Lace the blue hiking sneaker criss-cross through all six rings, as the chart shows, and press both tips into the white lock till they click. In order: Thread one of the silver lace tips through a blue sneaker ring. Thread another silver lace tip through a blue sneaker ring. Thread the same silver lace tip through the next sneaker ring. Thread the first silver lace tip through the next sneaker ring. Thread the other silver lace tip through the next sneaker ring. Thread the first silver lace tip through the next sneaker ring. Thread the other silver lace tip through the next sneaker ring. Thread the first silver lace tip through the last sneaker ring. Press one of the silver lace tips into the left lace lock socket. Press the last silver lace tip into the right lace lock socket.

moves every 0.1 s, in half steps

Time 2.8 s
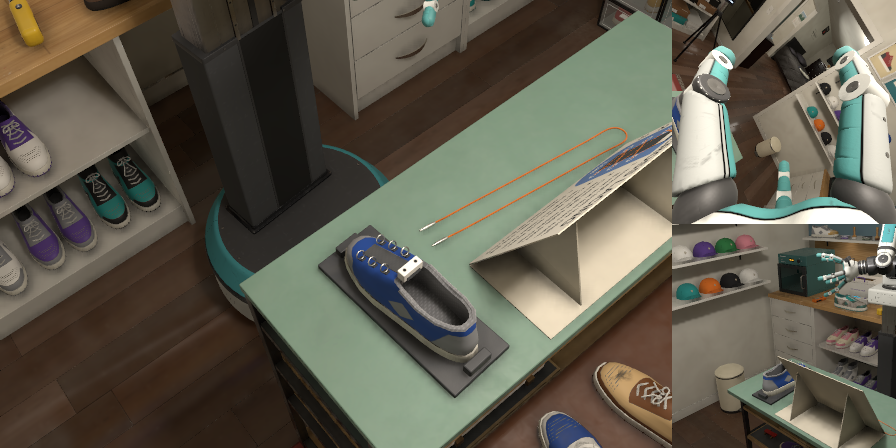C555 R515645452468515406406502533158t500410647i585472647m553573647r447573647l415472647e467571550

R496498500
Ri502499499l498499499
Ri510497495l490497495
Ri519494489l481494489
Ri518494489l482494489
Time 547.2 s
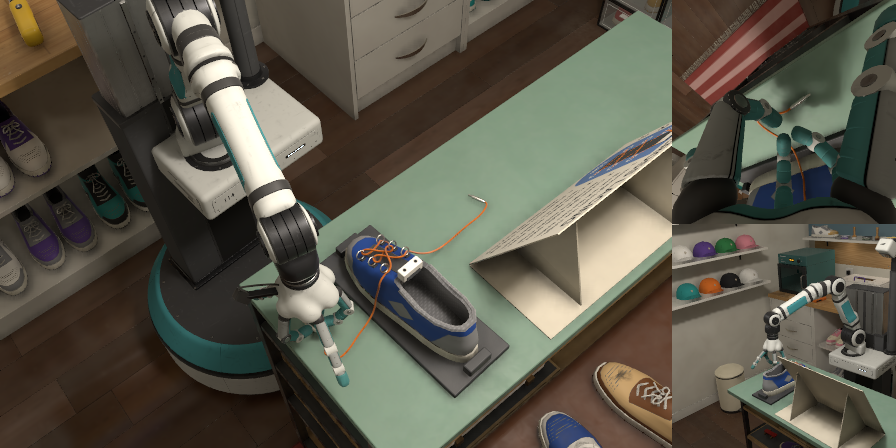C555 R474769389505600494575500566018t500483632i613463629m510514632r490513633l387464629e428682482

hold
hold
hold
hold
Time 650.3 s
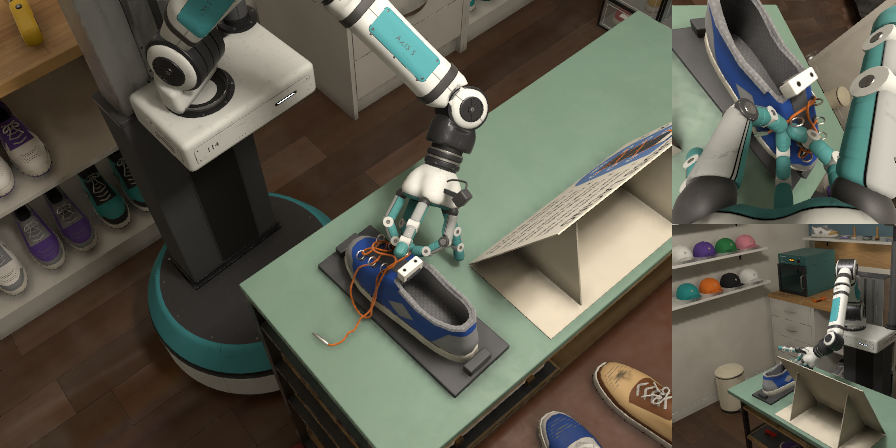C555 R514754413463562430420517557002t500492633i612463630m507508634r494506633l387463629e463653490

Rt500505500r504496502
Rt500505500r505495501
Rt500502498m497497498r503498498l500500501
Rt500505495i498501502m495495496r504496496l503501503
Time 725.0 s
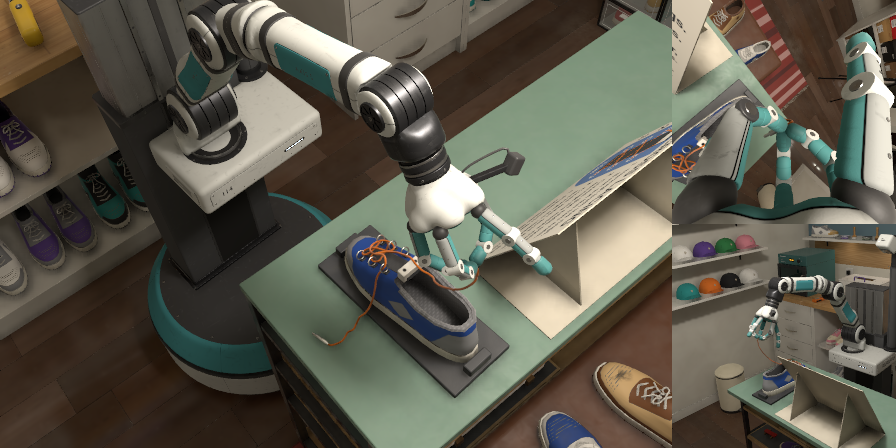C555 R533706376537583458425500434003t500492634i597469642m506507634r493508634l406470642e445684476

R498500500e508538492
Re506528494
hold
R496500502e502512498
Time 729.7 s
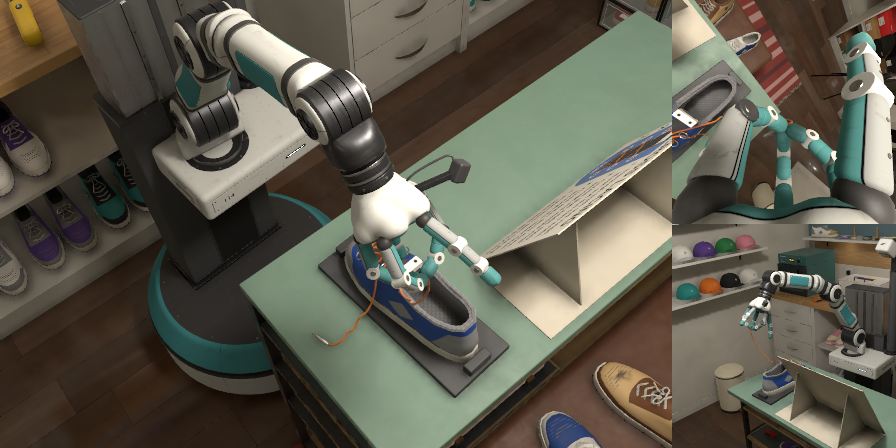C555 R516699369539580455425500434003t500492634i597469642m506507634r493508634l406470642e438687476

R512470539496500496500
R524484537
R527506523502500502500
R526526503504500504500
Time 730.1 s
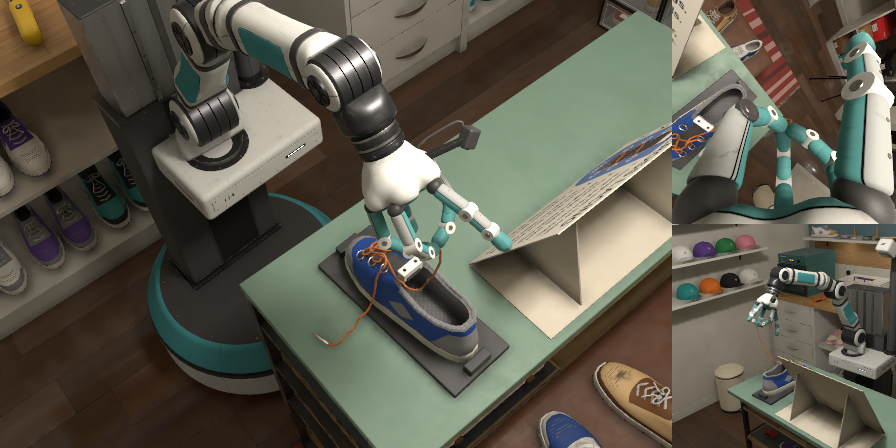C555 R520695376541579454425500434003t500492634i597469642m506507634r493508634l406470642e438685480

R519540485506500504500
R511546479508500506500
R503546484508500506500
R498542492508500506500
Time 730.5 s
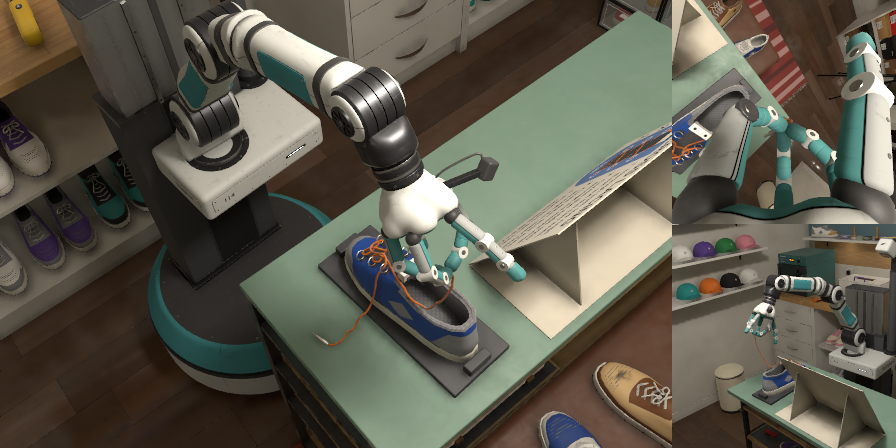C555 R524707373537583459425500434003t500492634i597469642m506507634r493508634l406470642e443689475

R488532509508500508500
R483528519508500508500
R485520519506500506500
R491510513504500504500
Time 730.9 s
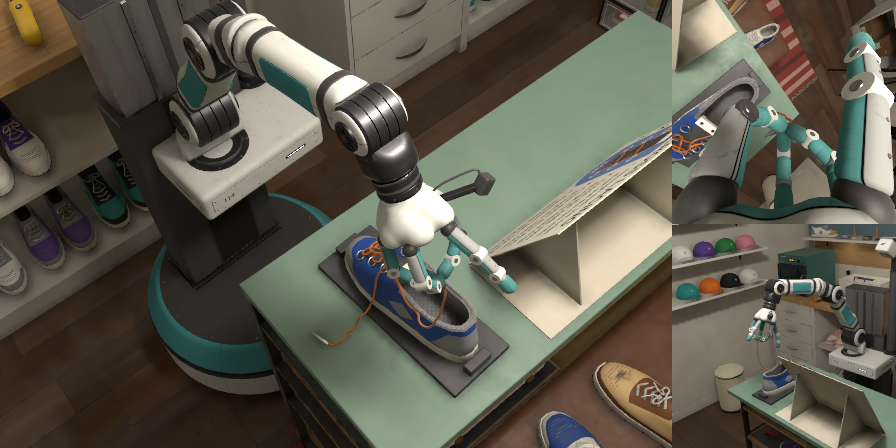C555 R522713375533587463425500434003t500492634i597469642m506507634r493508634l406470642e442688476

R494504506
hold
hold
hold
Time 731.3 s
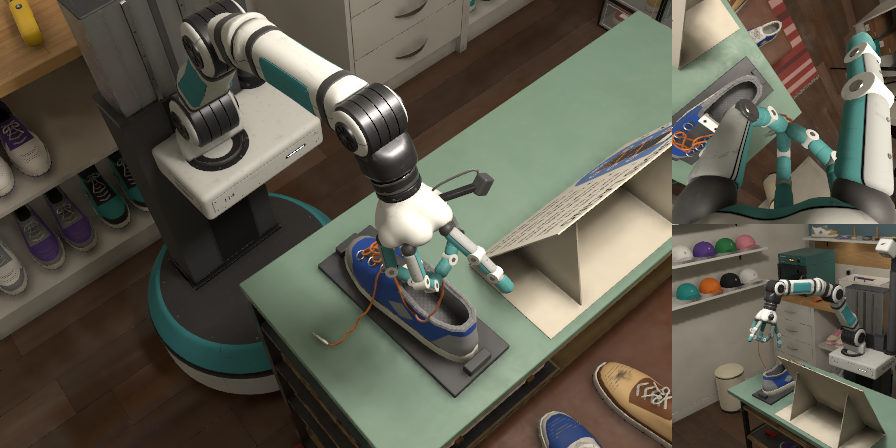C555 R521714377532588464425500434003t500492634i597469642m506507634r493508634l406470642e442688476

hold
hold
hold
hold
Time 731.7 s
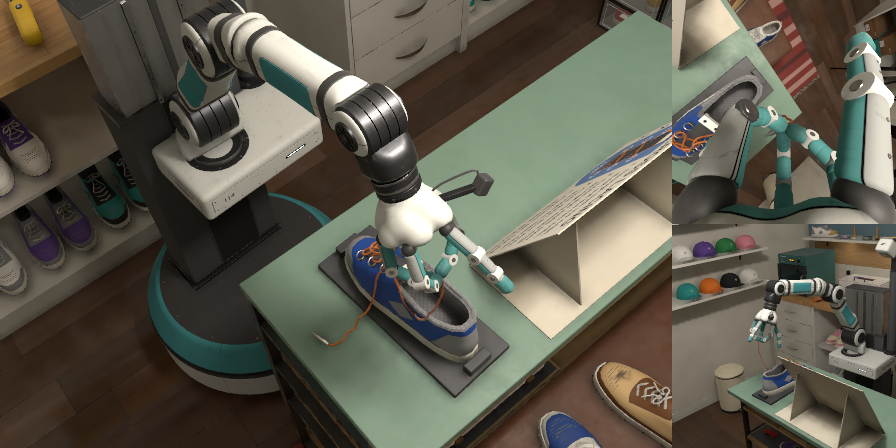C555 R521714376531588464425500434003t500492634i597469642m506507634r493508634l406470642e442688476

hold
hold
hold
hold
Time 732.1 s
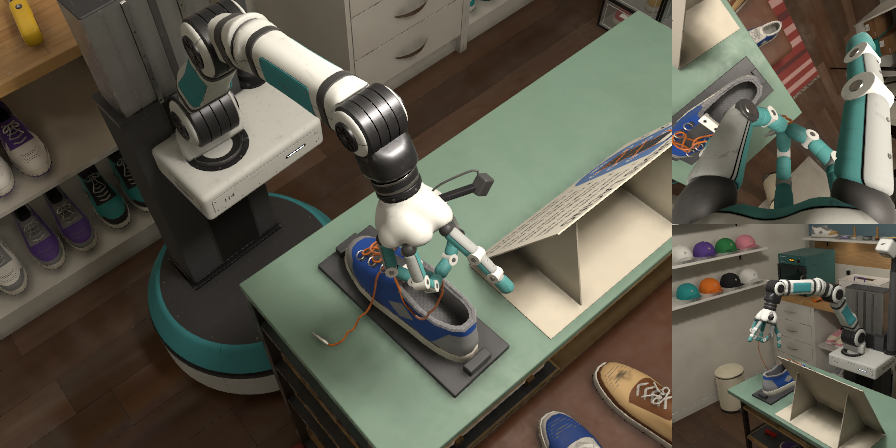C555 R521714376531588464425500434003t500492634i597469642m506507634r493508634l406470642e442688476

hold
hold
hold
hold
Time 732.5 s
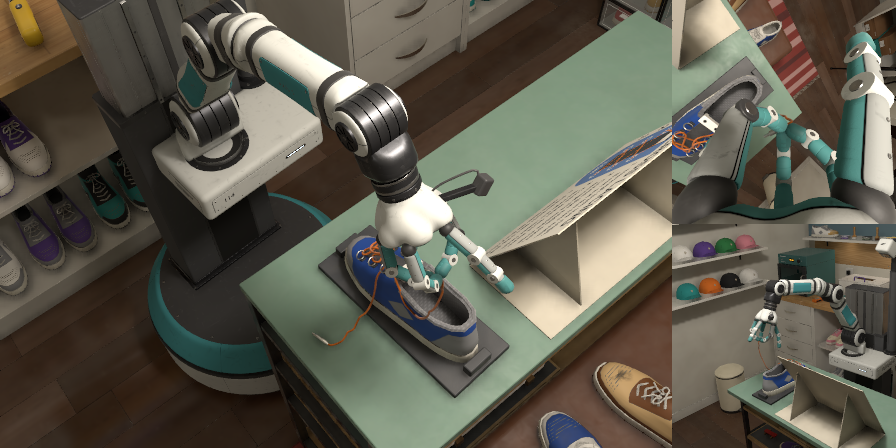C555 R521714376531588464425500434003t500492634i597469642m506507634r493508634l406470642e442688476

R498488504498500498500
R498474508496500496500
R501452514492500494500
R503436518489500491500
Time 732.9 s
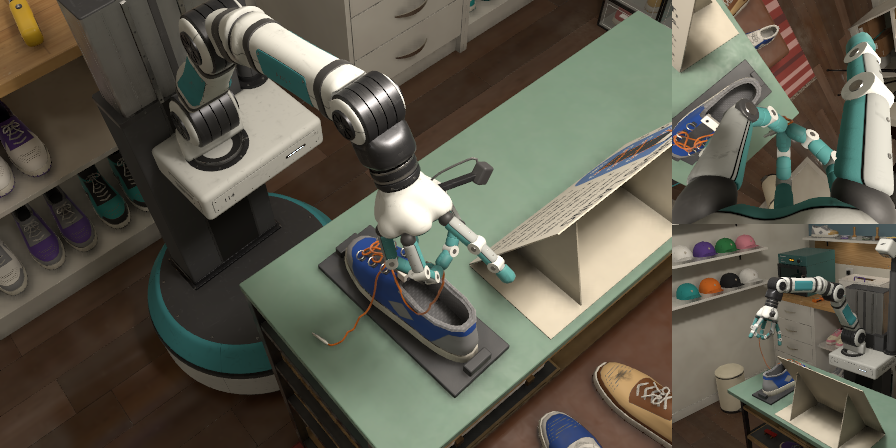C555 R522710377533587462425500434003t500492634i597469642m506507634r493508634l406470642e441687478

R503432520487500489500
R503438518489500489500
R511452517492500492500
R519474515494500496500
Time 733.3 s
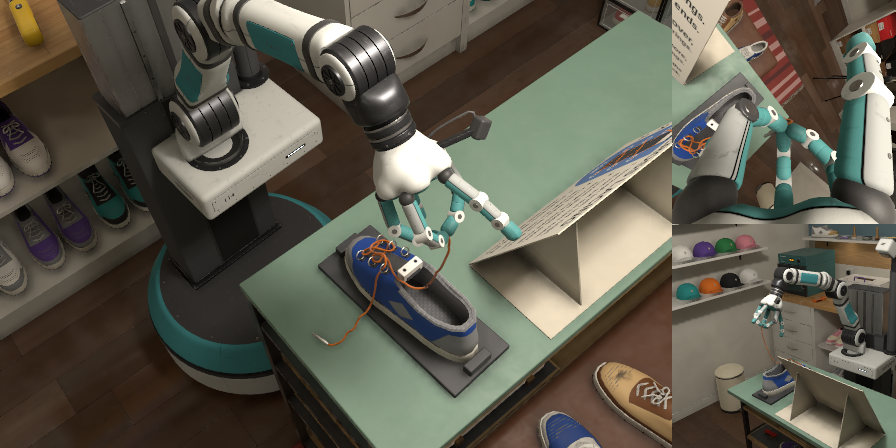C555 R524695382540580455425500434003t500492634i597469642m506507634r493508634l406470642e439684482

R522504503500500500500
R521528487504500502500
R521544477506500504500
R515546475506500506500
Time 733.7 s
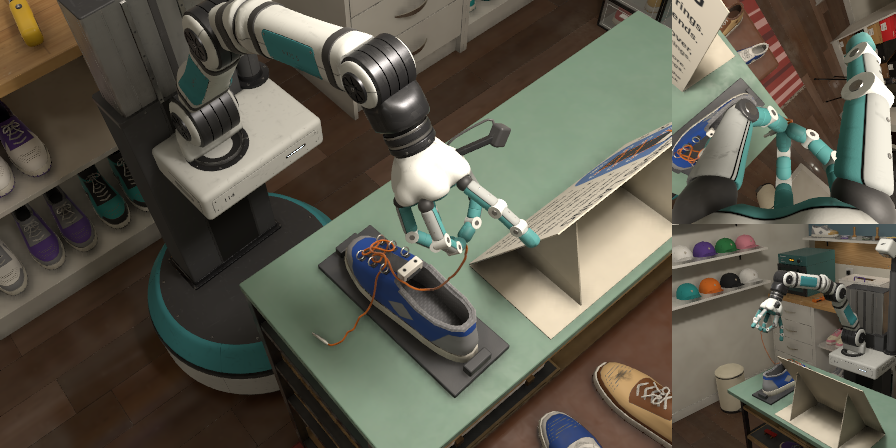C555 R529699381539581456425500434003t500492634i597469642m506507634r493508634l406470642e443687479

R507542482506500506500
R498540492508500506500
R488536505508500508500
R481530513508500508500
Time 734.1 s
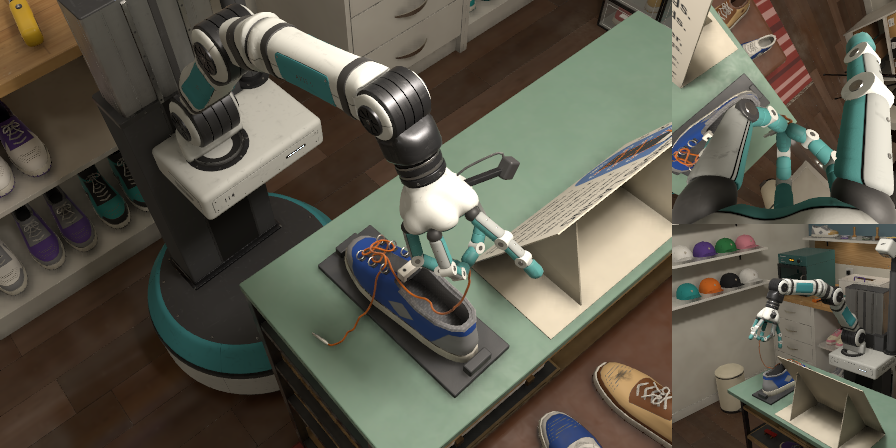C555 R530710378534586461425500434003t500492634i597469642m506507634r493508634l406470642e446690475

R483520515506500506500
R487514511504500504500
hold
hold
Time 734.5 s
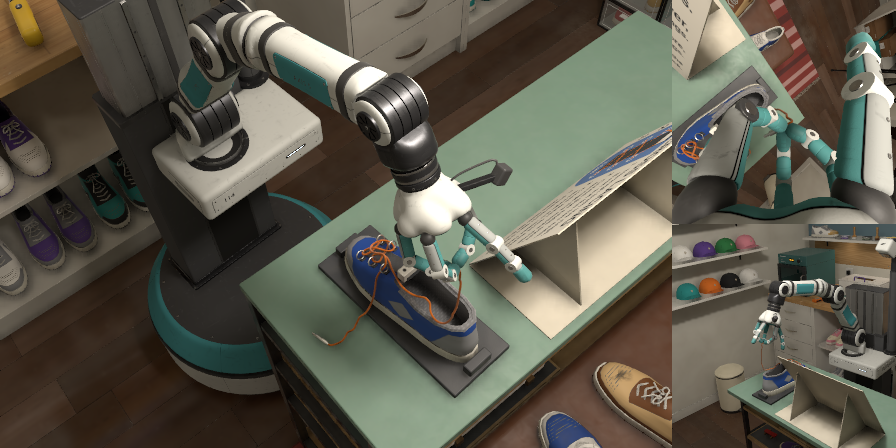C555 R528714380531588464425500434003t500492634i597469642m506507634r493508634l406470642e444689477

hold
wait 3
R496488504498500498500
R496474508496500496500
R495452514494500494500
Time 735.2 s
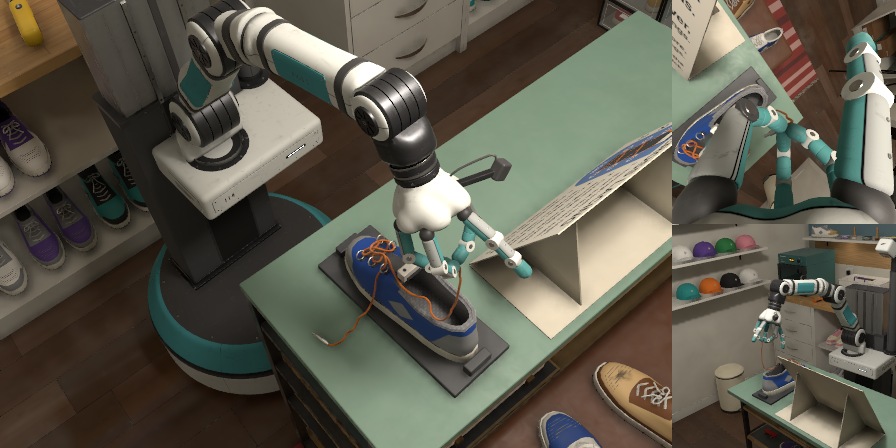C555 R527711381532587463425500434003t500492634i597469642m506507634r493508634l406470642e444688478

R493436518491500490500
R493428522487500489500
R493430522487500491500
R503444522492500492500
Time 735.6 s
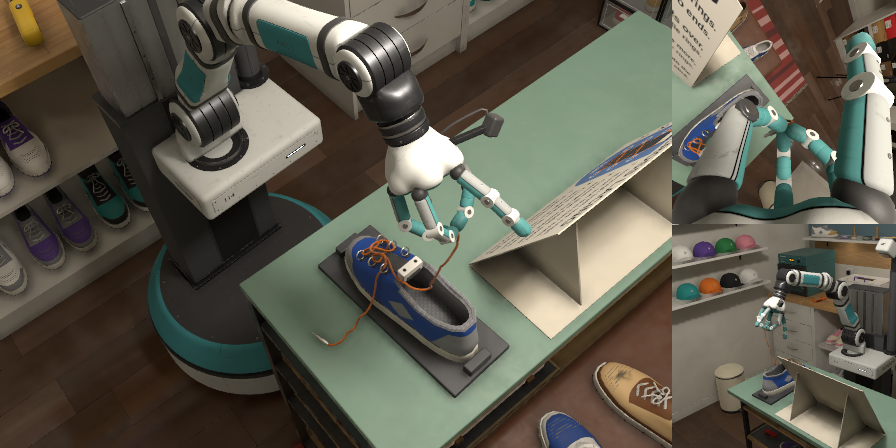C555 R527697385538581456425500434003t500492634i597469642m506507634r493508634l406470642e440684483

R513462517494500494500
R525486513496500496500
R530506508
R528522495502500500500
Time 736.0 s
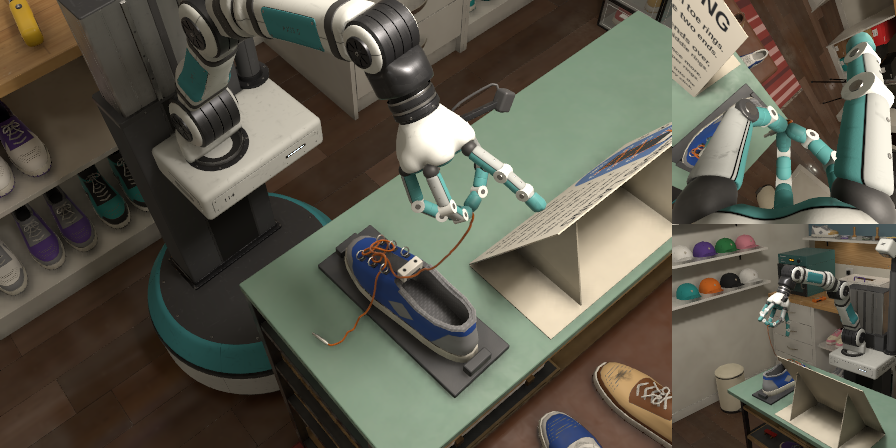C555 R532693388540579454425500434003t500492634i597469642m506507634r493508634l406470642e442685484

R521530479502500502500
R514536469504498504500
R510534467
R505526476502500502500
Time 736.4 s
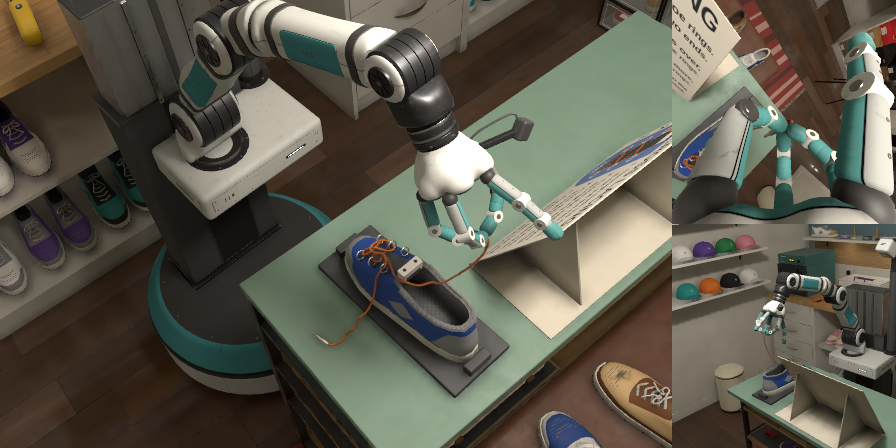C555 R537701382539581456425500434003t500492634i597469642m506507634r493508634l406470642e447689478

R499514486
R498504494
R498500498
hold
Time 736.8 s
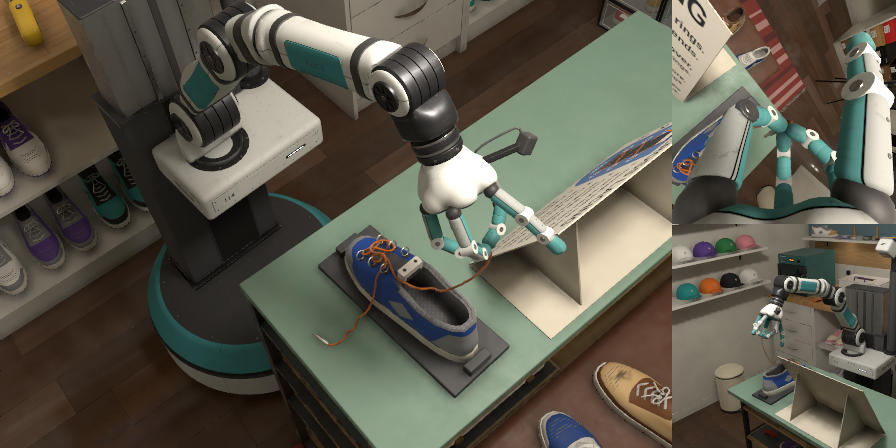C555 R537703380538581456425500434003t500492634i597469642m506507634r493508634l406470642e448690476

R496498500502500500500
hold
hold
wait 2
R498498500
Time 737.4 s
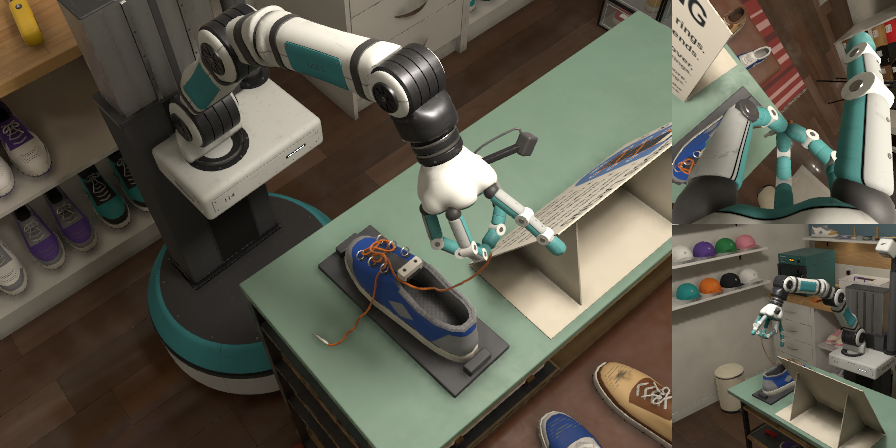C555 R537703380538582457425500434003t500492634i597469642m506507634r493508634l406470642e448691476

hold
hold
R491488511498500498500
R481476525496500498500
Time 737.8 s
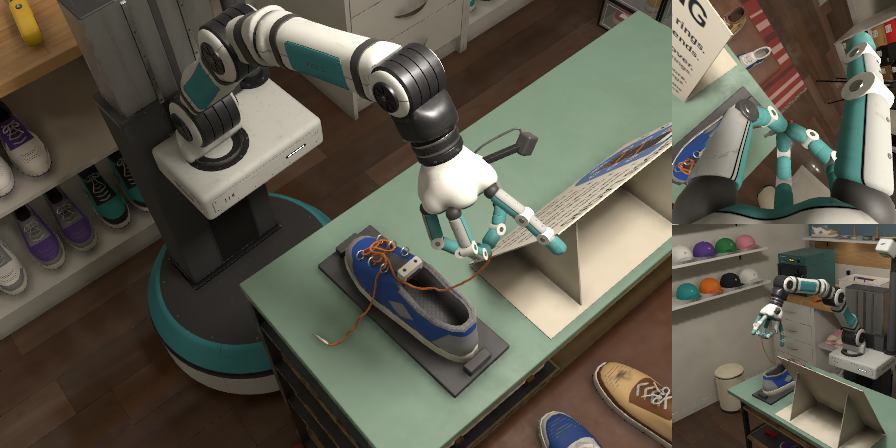C555 R537703381539581457425500434003t500492634i597469642m506507634r493508634l406470642e447690477

R466456544494500496500
R457442558494500492500
R451440565494500492500
R451448563494500494500
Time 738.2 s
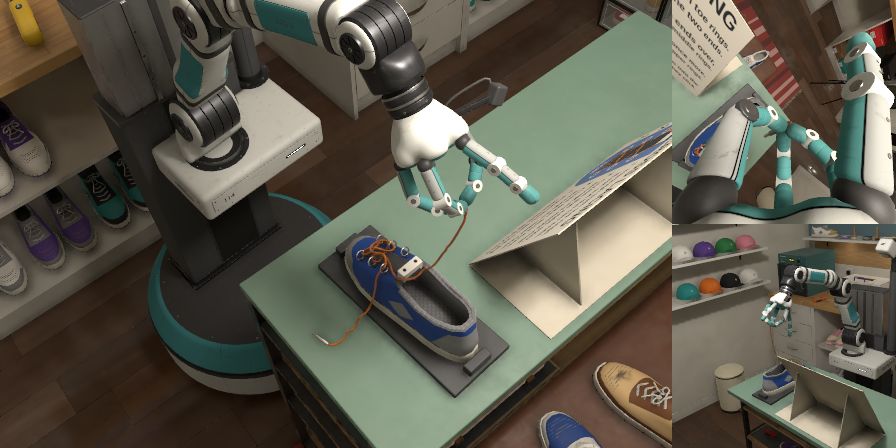C555 R529692393542577452425500434003t500492634i597469642m506507634r493508634l406470642e436681490

R451460557494500494500
R449468553494500494500
R448472543494500494500
R454478530496500496500
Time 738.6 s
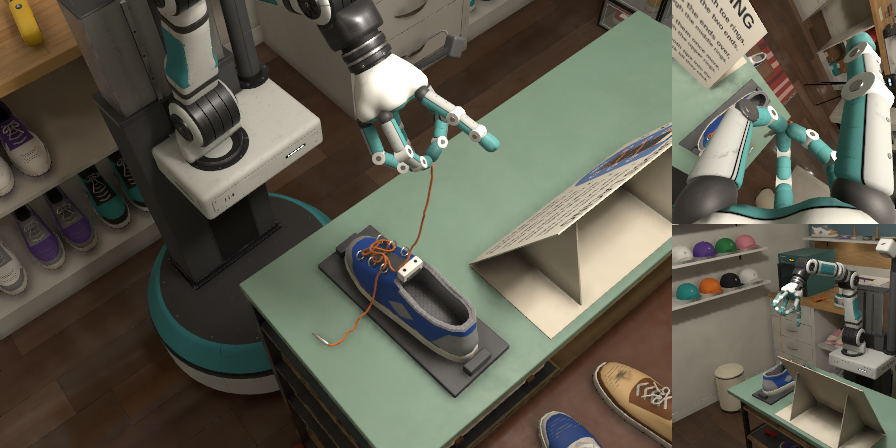C555 R518684404546572448425500434003t500492634i597469642m506507634r493508634l406470642e423676503

R470490502
R491502474502500502500
R510516453506500504500
R523522445506500504500
